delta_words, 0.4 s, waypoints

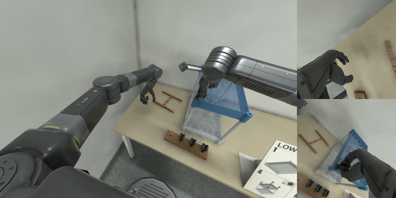R 257 346 380, 13 99 -7, 42 1 91, 25, tips 16 28 125, 24 68 126, 7 68 125, -10 43 56, -22 42 51. L 8 549 514, 33 89 -32, 91 -39 -13, 44, tips 15 -17 125, 24 -76 126, 6 -76 125, -10 -40 66, -21 -39 59. Base. Head 19 45. Camera 719, 0 71 70, 100 0 0

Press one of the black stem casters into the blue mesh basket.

R down 4 tipaway 1 close 14t502518494i498489497m499491497r500500500l501498501 L right 0 tipaway 0 close 1t500499500i500500500m500500500r500500500l500500500 B500500500
